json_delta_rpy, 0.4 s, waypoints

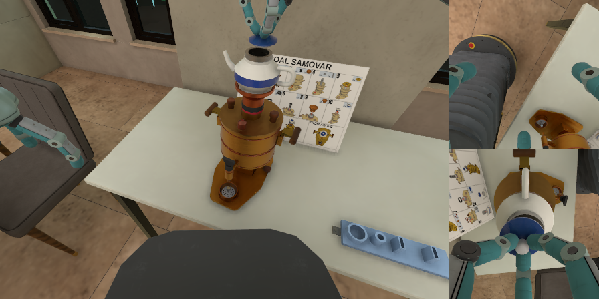R 545 -84 440, 1 1 -100, -53 85 0, 10, tips 0 -16 146, 11 6 147, -10 5 147. L 315 313 309, 0 0 -100, 81 58 0, 118, tips 0 67 147, 58 -34 147, -58 -33 147. Base. Camera 104 0 570, 67 -1 -74, -2 -100 0

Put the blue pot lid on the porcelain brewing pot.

{"right": {"position": {"x": -0.8, "y": 3.7, "z": -9.1}, "rotation": {"roll": 0.4, "pitch": 1.2, "yaw": -0.5}, "grip": 0.00, "thumb": {"thumb_x": 0.0, "thumb_y": 10.8, "thumb_z": -5.4}, "index": {"index_x": -12.1, "index_y": -8.6, "index_z": -7.2}, "middle": {"middle_x": 12.1, "middle_y": -8.8, "middle_z": -7.3}}, "left": {"position": {"x": 0.1, "y": -0.3, "z": 0.1}, "grip": 0.84, "thumb": {"thumb_x": 0.0, "thumb_y": 0.6, "thumb_z": -0.1}, "index": {"index_x": -0.6, "index_y": 0.4, "index_z": -0.1}, "middle": {"middle_x": 0.4, "middle_y": 0.1, "middle_z": -0.1}}, "base": {"forward": 0.0, "left": -0.1, "turn_left": 0.0}}
